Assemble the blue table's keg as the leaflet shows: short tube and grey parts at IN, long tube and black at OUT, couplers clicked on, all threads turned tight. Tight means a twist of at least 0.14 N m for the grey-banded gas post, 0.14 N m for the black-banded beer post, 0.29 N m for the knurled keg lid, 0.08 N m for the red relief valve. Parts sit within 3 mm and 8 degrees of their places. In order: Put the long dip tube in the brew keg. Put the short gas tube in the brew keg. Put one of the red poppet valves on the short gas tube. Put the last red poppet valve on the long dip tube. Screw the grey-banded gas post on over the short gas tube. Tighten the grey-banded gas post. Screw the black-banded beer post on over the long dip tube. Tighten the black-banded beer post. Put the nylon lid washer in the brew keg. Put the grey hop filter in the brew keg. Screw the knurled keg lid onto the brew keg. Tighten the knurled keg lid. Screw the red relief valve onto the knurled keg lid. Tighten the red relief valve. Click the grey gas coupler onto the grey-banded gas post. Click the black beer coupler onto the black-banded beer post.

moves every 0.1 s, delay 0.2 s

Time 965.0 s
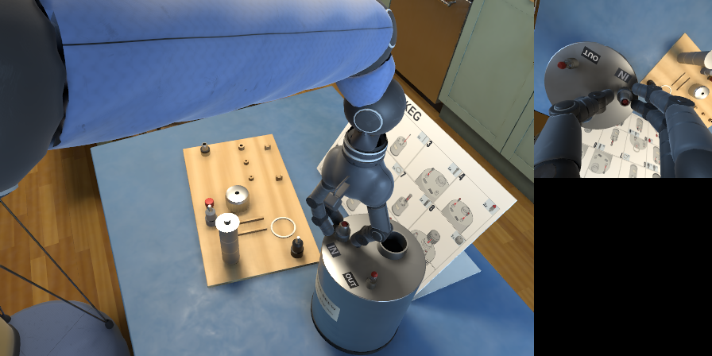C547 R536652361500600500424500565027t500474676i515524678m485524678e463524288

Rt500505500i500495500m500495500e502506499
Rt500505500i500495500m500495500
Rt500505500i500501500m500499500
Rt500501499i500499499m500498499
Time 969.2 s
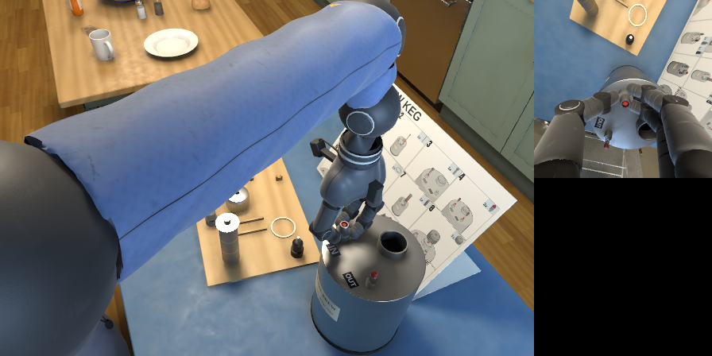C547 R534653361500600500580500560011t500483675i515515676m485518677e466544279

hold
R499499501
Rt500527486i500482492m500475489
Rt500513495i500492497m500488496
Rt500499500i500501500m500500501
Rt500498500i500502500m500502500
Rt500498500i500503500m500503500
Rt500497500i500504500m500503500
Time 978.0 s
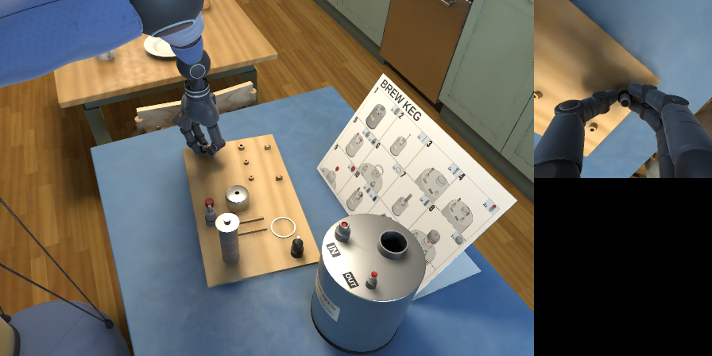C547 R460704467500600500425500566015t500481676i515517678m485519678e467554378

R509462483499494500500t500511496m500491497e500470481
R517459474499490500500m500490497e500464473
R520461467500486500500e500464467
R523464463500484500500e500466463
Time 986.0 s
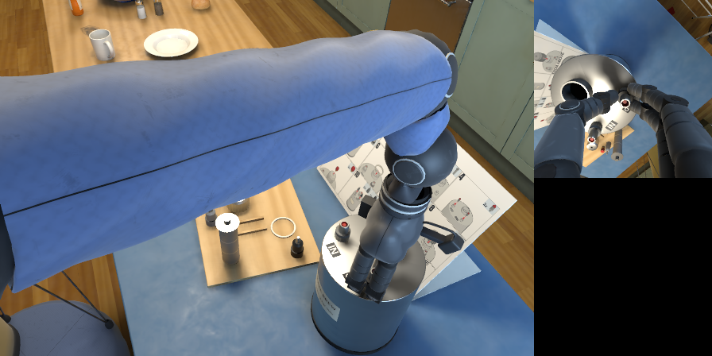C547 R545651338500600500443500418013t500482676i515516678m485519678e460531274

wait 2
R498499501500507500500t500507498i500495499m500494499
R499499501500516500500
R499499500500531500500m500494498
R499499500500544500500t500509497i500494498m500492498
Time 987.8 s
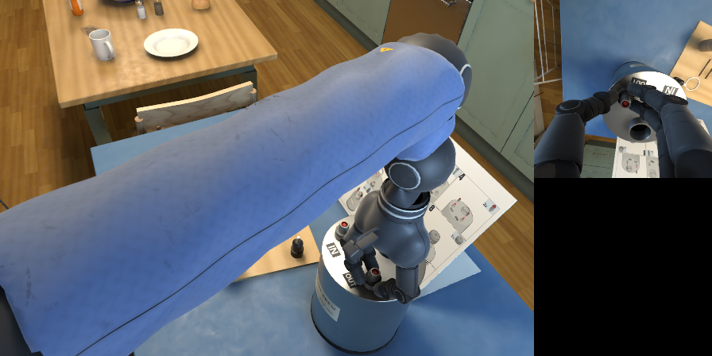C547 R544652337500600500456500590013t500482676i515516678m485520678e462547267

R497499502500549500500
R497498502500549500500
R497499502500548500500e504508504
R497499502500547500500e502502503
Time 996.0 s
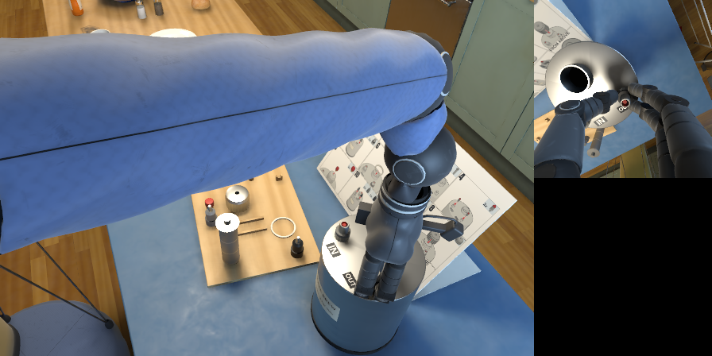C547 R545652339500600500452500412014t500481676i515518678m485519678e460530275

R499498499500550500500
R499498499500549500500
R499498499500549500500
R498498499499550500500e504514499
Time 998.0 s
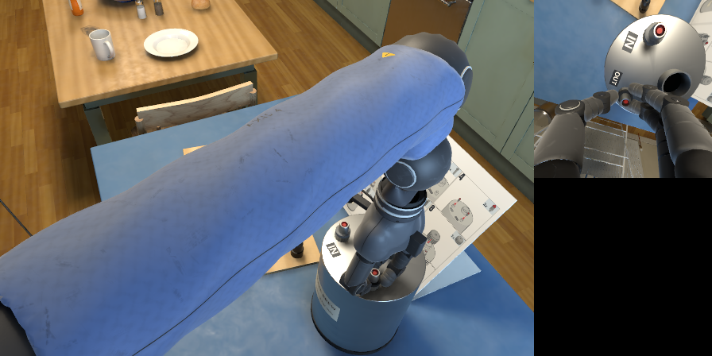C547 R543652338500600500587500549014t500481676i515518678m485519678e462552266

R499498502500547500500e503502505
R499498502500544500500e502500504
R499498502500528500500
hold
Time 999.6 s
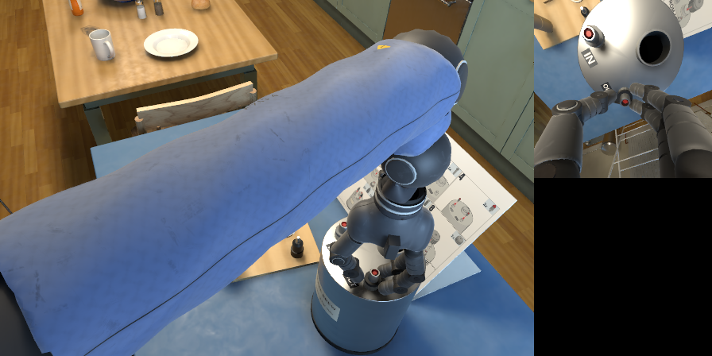C547 R543652338500600500600500493022t500477676i515521678m485522678e462548267

R498498499500451500500e500492504
R499498499500450500500
R500498500500450500500
R500498500500450500500e500491506
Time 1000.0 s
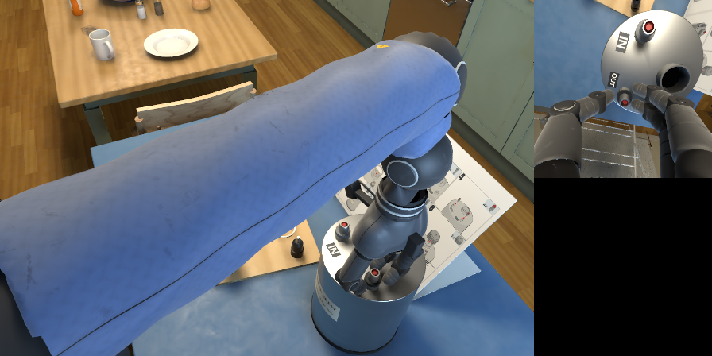C547 R543652337500600500579500562028t500474676i515524678m485525679e462544268

R500498500500450500500
R499498500500450500500
R500498501500451499500e500490507
R500498501500451499500
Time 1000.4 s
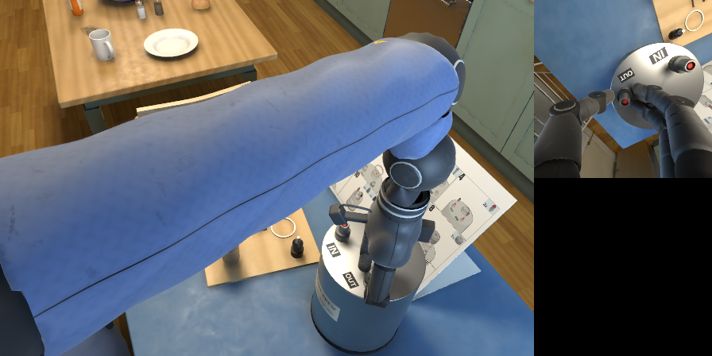C547 R544652337499600500506500600028t500474676i515525678m485525679e461539270

R500498502500450500500
R500498501500450500500e501489511
R500499502500450500500
R499498502500450500500
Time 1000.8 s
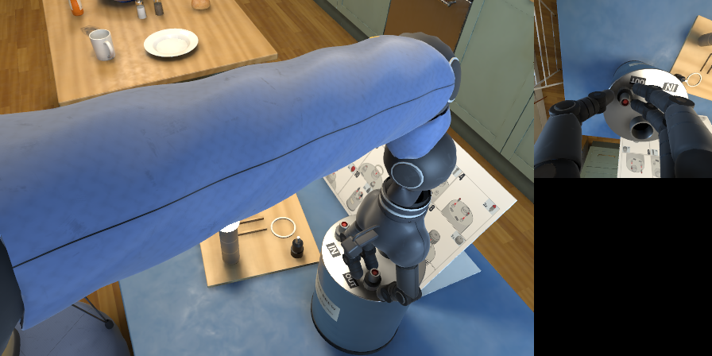C547 R544652337500600500445500583028t500474676i515525678m485525679e461534272

R499499502500450500500e500489511
R499498502500449499500
R499497503500448499500
R499498502500448500500e500487514
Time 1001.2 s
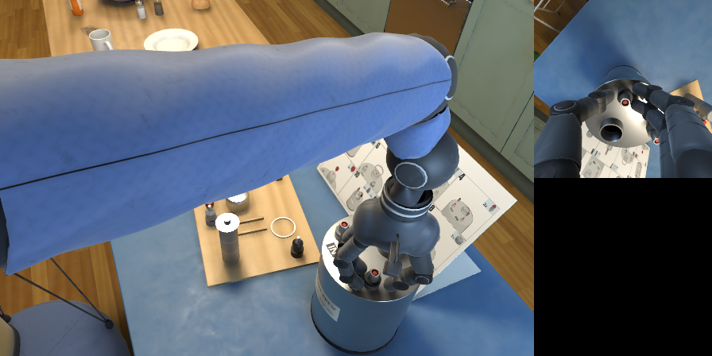C547 R545652337500600500403500524028t500474676i515525678m485525679e460528276

R499498502500448500500
R498498503500448500500
R497498502500448500500e499486516
R497499502500450500500
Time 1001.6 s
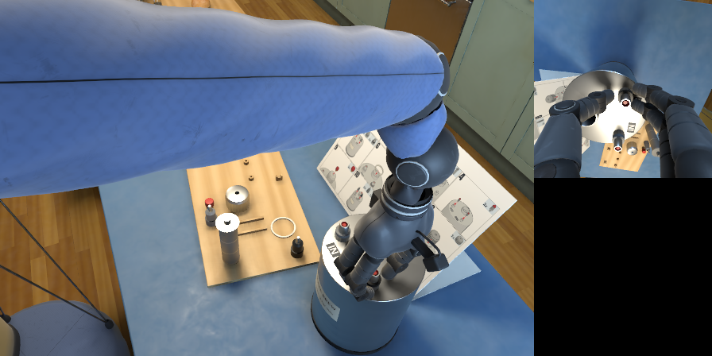C547 R545652338500600500414500449028t500474676i515525678m485525679e459521281

R497498502500452500500e499492510
R497498501500453500500e501500504
R498498501501453500500e502503501
R497498500501453500500e502504500
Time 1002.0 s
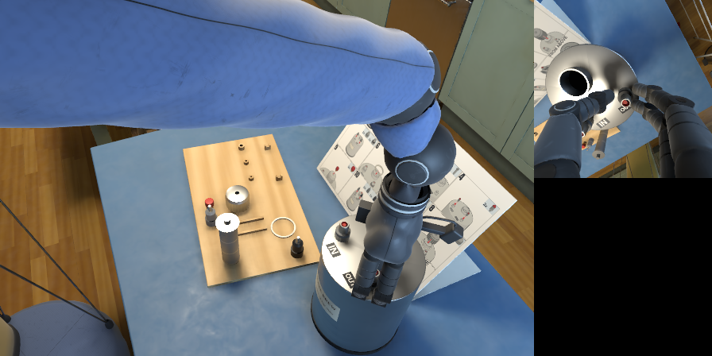C547 R544652339500600500472500404028t500474676i515525678m485525679e458514287

R497498500500452500500e502504500
R497498501500452499500e502503501
R497498501500453500500e502504501
R497498501500462500500e503505501
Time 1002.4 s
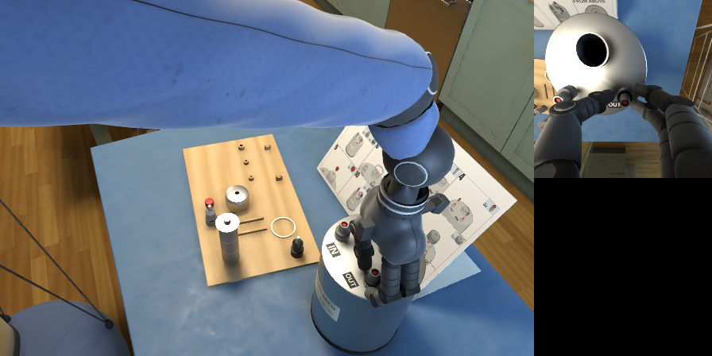C547 R544652339500600500541500409028t500474676i515525678m485525679e457514286

R498499501500480500500
R499499500500494500500
hold
hold
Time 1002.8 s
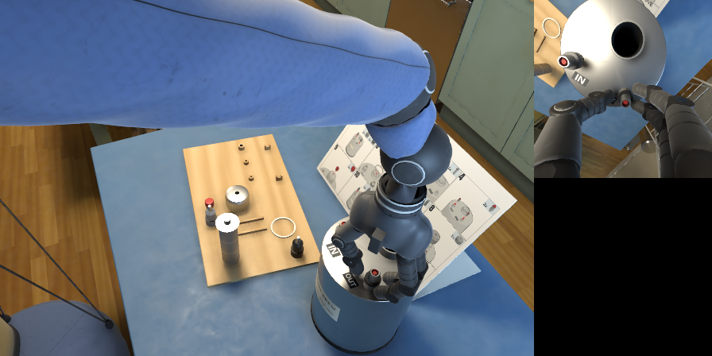C547 R543652339500600500582500442028t500474676i515525678m485525679e457514286

Rt500505500i500494499m500494499e504508499
R499497501
Ri500494500m500494500e503508498
Rt500505500i500495500m500495500
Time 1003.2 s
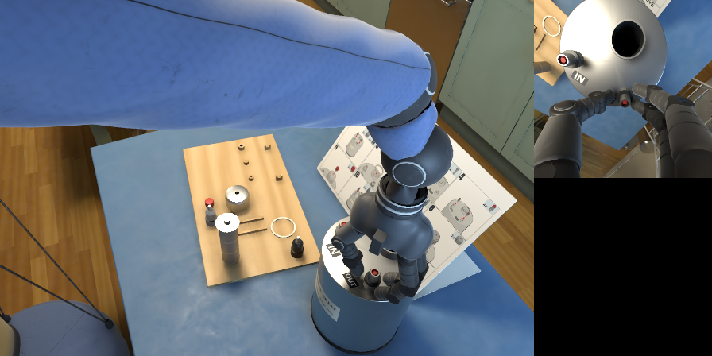C547 R544652339500600500582500443026t500475676i515524678m485524678e457514285

Rt500502500i500496500m500501500
R498498501t500499500i500495500m500501500
Rt500502499i500499499m500497499
Rt500506498i500497499m500493498
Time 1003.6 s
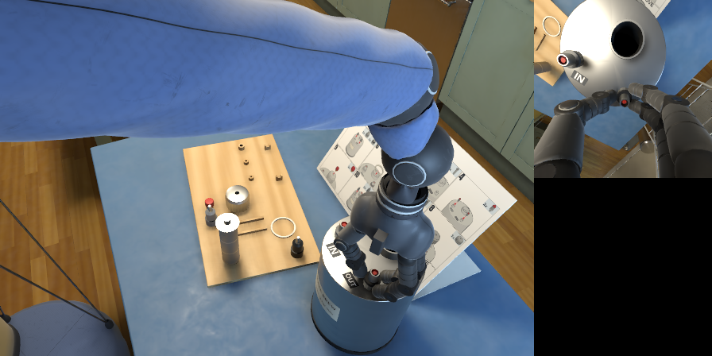C547 R544651338500600500582500443017t500479677i515518678m485520678e457515284

R498498501500501500500t500506498m500494498
R499498501500507500500t500506498i500496498e505513495
R499498501500516500500t500506498i500495498m500494498
R499499500500532500500t500507498m500493498
R500498501499545500500t500506498
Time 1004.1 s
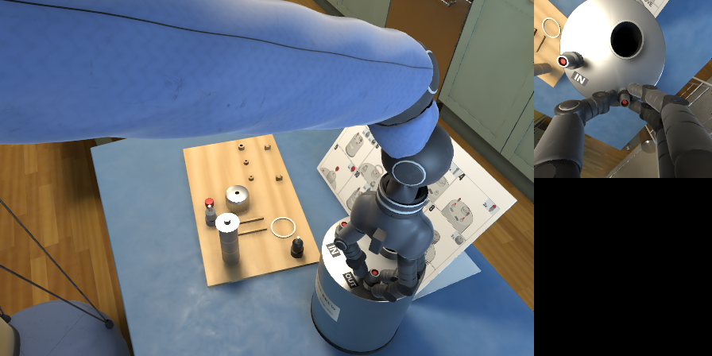C547 R544652339500600500577500437015t500480676i515517678m485520678e458518282

R500498501499552500500t500507497m500493498
R500498500500553500500t500508497i500494498m500492498
R500498500500552500500t500509496m500491497
R500498500500551500500
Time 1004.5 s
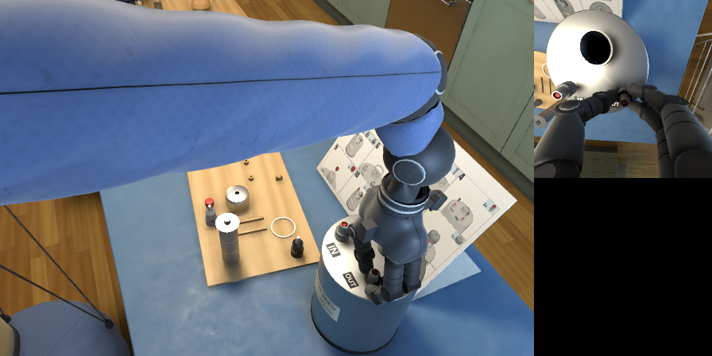C547 R544652339500600500521500402014t500481676i515516678m485519678e459526277

R500498500499550500500e504516496
R500498500499550500500t500509497
R499498500499550500500
R499498499500550499500
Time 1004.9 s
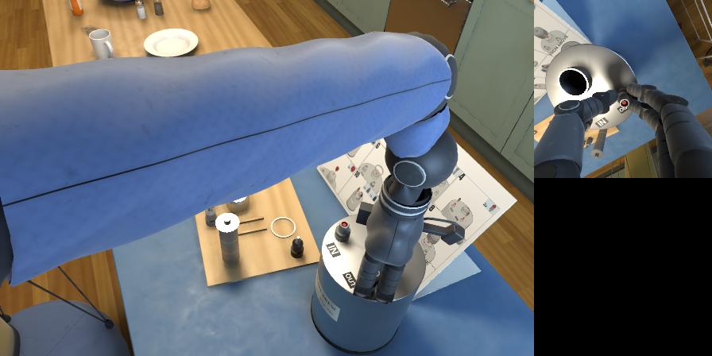C547 R545652338500600500457500410014t500480676i515515677m485519678e460531275

R499498499500550499500e503514495
R499498499500550500500
R498498499500550500500
R498498499500551500500
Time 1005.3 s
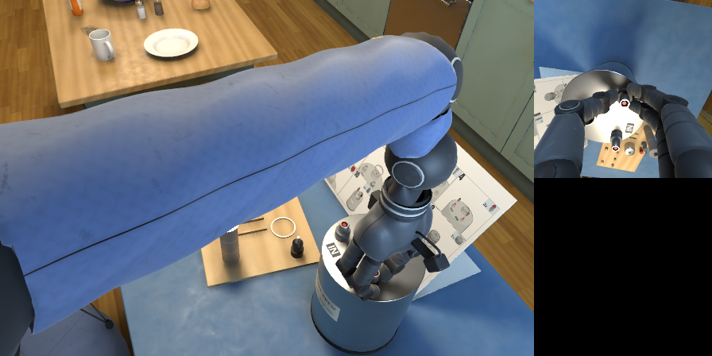C547 R545652338500600500404500472014t500481676i515515677m485519678e461538271

R498498499500551500500e503512499
R498498499500550500500
R498497500499549500500
R497498500499549500500
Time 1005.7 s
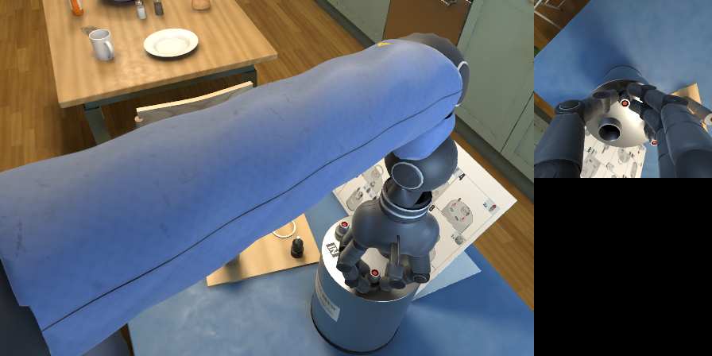C547 R544652337500600500407500537014t500481676i515515677m485519678e462542269

R497498500500549500500
R497498500500548500500e502510499
R497498501500548500500
R498498502500548500500
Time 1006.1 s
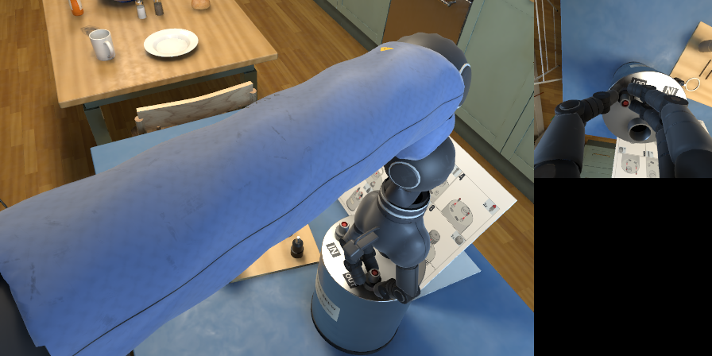C547 R544652337500600500464500593014t500482676i515516678m485520678e462548267

R498498501500548500500
R498498502500548500500e503509502
R498498502500548500500
R498497502500548500500e502503503
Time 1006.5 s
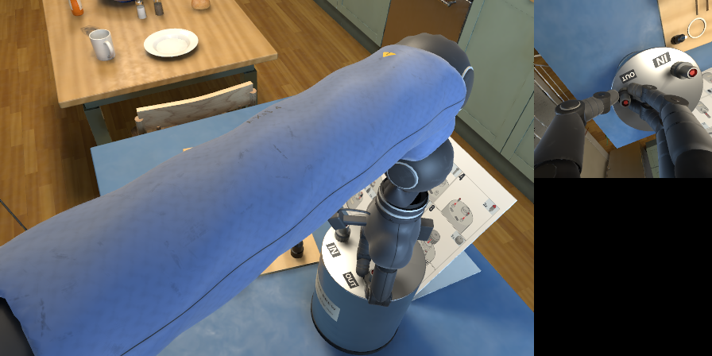C547 R543652337500600500525500597014t500482676i515516678m485520678e462551266

R499498502500548500500e502501504
R499498502499548500500e502501504
R499498502499548500500e503502505
R499498502500548500500e502502503
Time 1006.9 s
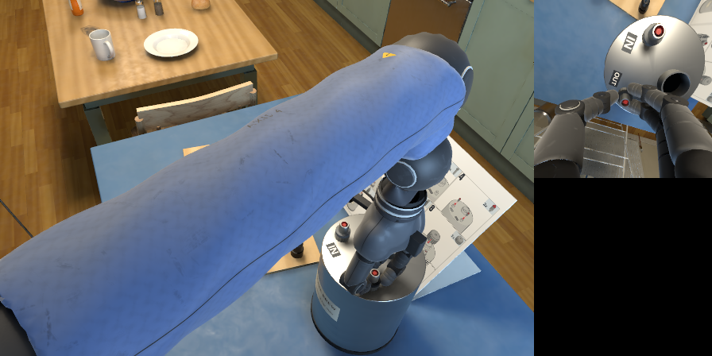C547 R543652338500600500582500557014t500481676i515516678m485519678e462552266

R500498501500548500500e501502502
R500498501500545500500e502501504
R499498501500529500500
Ri500496499m500491497
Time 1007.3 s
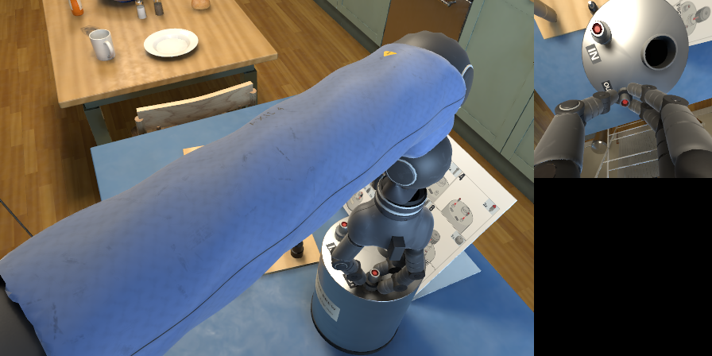C547 R543652338500600500599500489014t500481676i515516677m485519678e463552266

hold
hold
Rt500505498i500498499m500495498
R498498501499496500500t500499500i500499500m500499500e501494505
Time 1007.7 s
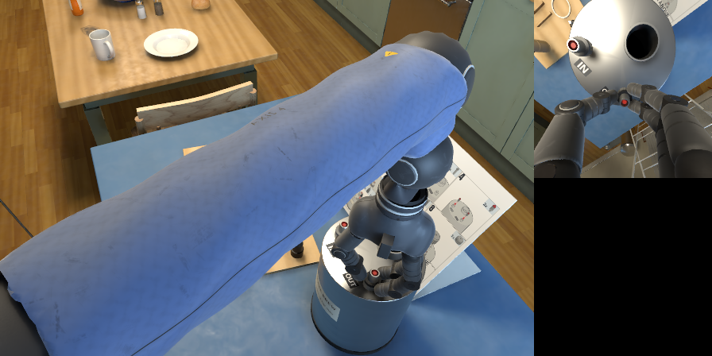C547 R543652338500600501593501463014t500481676i515516678m485519678e463552266

R498498501499490499500t500498500i500501500m500502500e500487506
R498498501500482500500t500497500i500503500m500503500
R498498500500469500500t500497500i500504500m500504500
R498499499500458500500t500496500i500507500m500505500
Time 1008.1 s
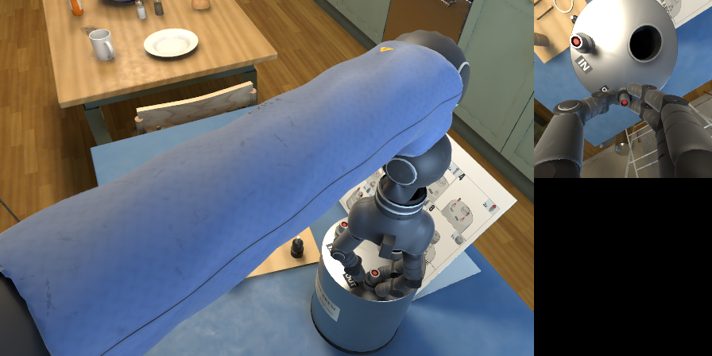C547 R543652338500600500596500473017t500479677i515517678m485520678e463549267

R498499500500453500500i500507500
R498498500500452500500i500505500m500502500
R499498500500452500500t500499500i500502500e500492504
R499498500500452500500
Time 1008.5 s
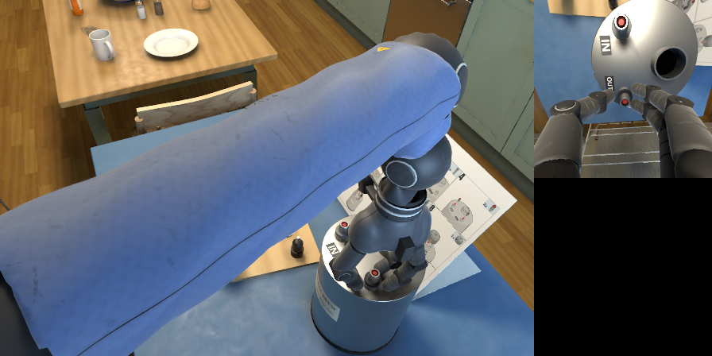C547 R543652338500600500594500533027t500475677i515524678m485525678e462547267

R499498500500452500500
R499498499500451500500e500491506
R500498500500450500500
R500498501500450500500
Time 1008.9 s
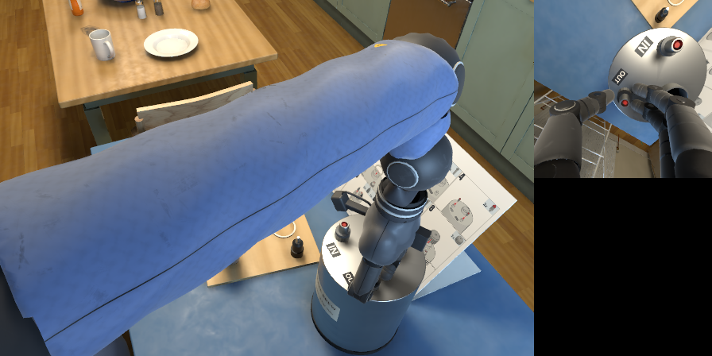C547 R543652337500600500540500591028t500474677i515525678m485525678e461541269

R500498501500450500500e501491508
R501498501500449500500
R500499501500450500500e500488509
R500498501500450499500
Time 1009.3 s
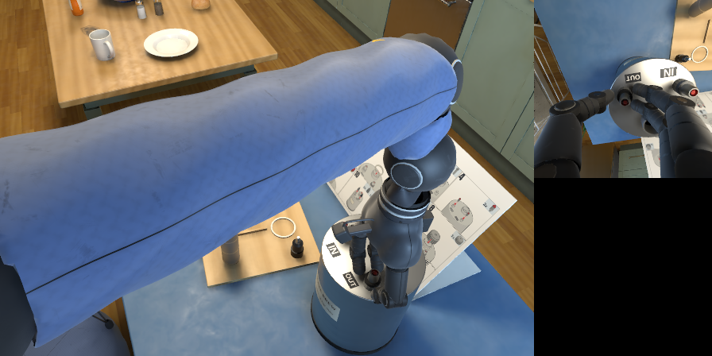C547 R544652337500600500476500597028t500474677i515525678m485525678e461538271

R499498502500450499500
R499498502500450500500e501489512
R500498502500450500500
R500498503500450500500
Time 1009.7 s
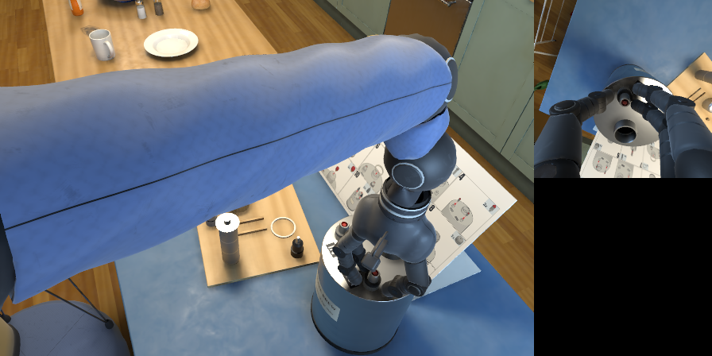C547 R545652337500600500412500547028t500474677i515525678m485525678e460530275

R499498502500451500500e500488513
R498498502500467500500
R499498501500486500500
hold
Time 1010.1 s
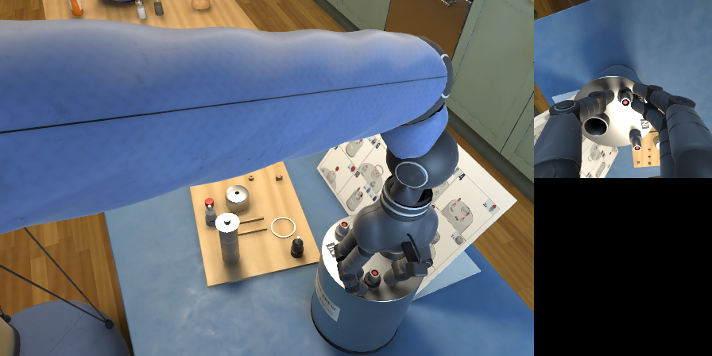C547 R545652338500600500401500487028t500474677i515525678m485525678e460525278

hold
Rt500503500i500498500m500497500
Rt500505500i500495500m500494500
Rt500505500
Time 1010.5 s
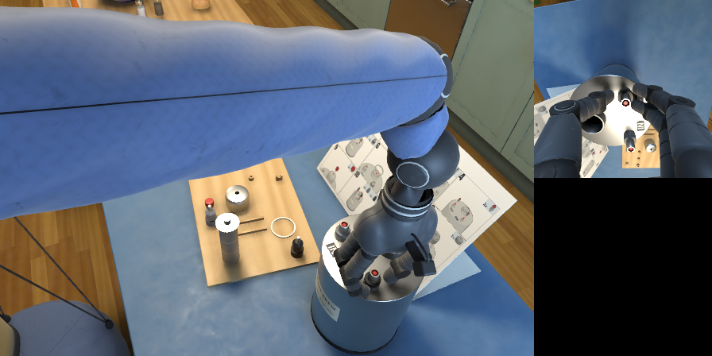C547 R545652338499600500402499481028t500474677i515525678m485525678e460524279

Rt500505500i500495500m500494500
Rt500505500i500495500m500499499
Rt500505500i500495500
Rt500502499i500498499m500496499
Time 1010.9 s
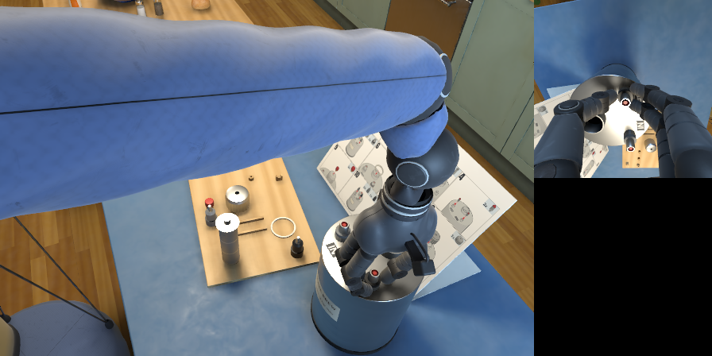C547 R545652338499600500402499481017t500481677i515520678m485520679e460524279

Rt500505497i500497498m500492498
R498498501t500506497i500496498m500491498
Ri500495498
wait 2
R499498501500503499500t500511496i500492498m500490497
R499500501500510499500t500518492i500486495m500484494
R498502500500517500500t500523489i500483493m500479492
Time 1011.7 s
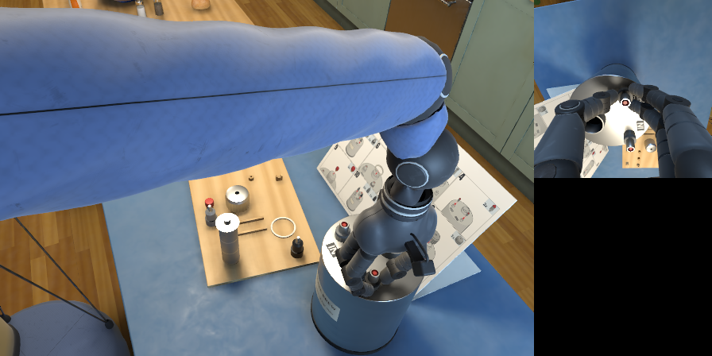C547 R545652338499600500402499481015t500481676i515519678m485519678e459524279

R498503500500525500500t500524488i500482492m500478491
R499503500500531500500t500527486i500481492m500477490
R498503500500533500500t500530484i500479491m500474488
R498502500500534500500t500531483i500477490m500473487
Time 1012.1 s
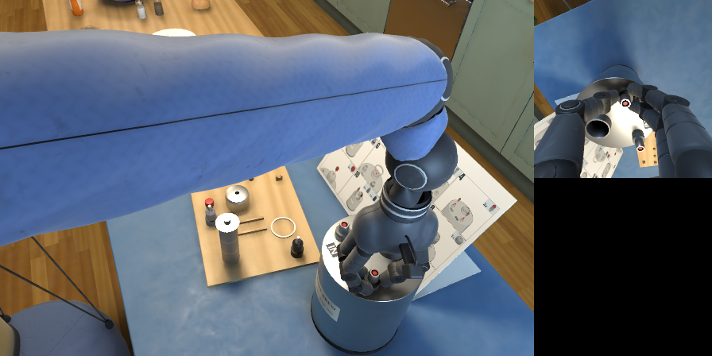C547 R545653338500600500401500511012t500483676i515517677m485518678e460528276

R498502500499534500500i500478490m500473488
R498503500499533500500
R497503500500533500500
R497503500500533500500
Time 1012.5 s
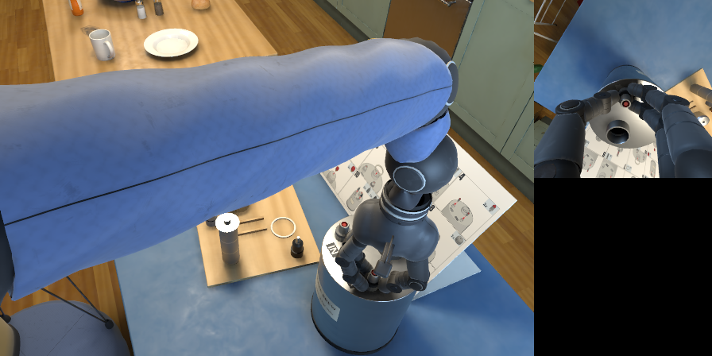C547 R545653337500600500414500552011t500483675i515516677m485518678e461533274

R497503500500533500500
R497502501499533500500
R497502501499534500500
R497503501499534500500
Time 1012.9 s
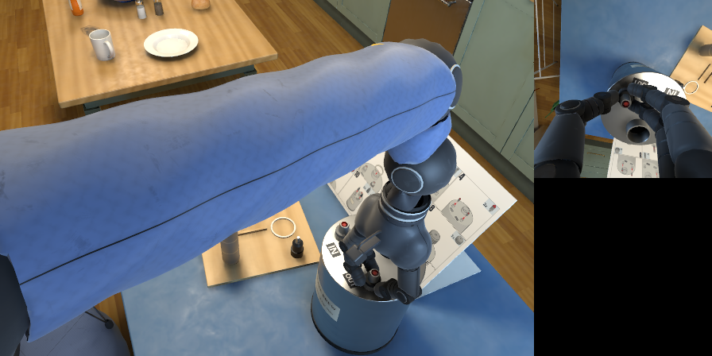C547 R544653337500600501449499586011t500483675i515516676m485518678e461538271

R497503501500533500500
R498502501500526500500
R498502501500519501500
R498503501499515501500
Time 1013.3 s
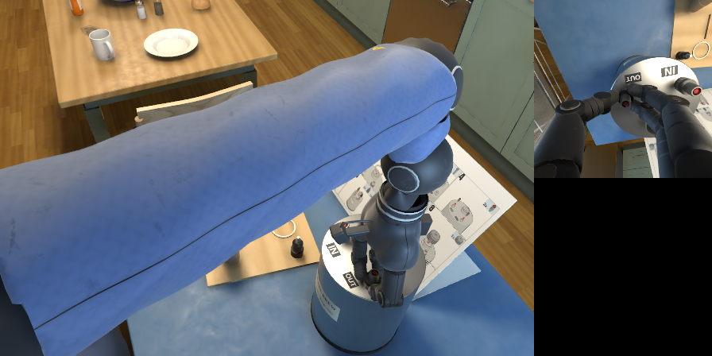C547 R544653337500600500495500600011t500483675i515516676m485518678e461542268

R498503501499514500500
R498502501500513500500
R498502501500513500500
R498503501499514500500
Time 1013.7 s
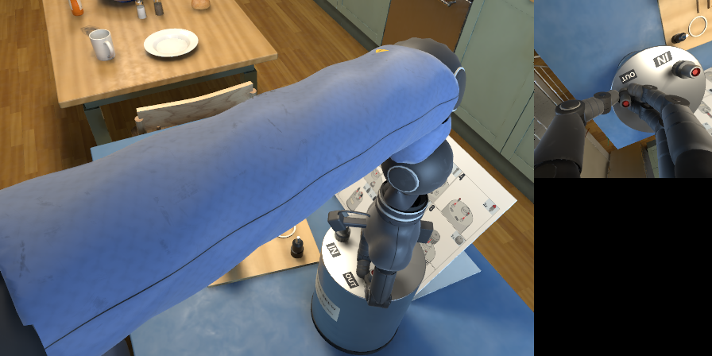C547 R544653337500600500523500597011t500483675i515516676m485518678e462545267

R498503501499514500500
R498503501500513501500
R498502501500513501500
R498503501500514500500
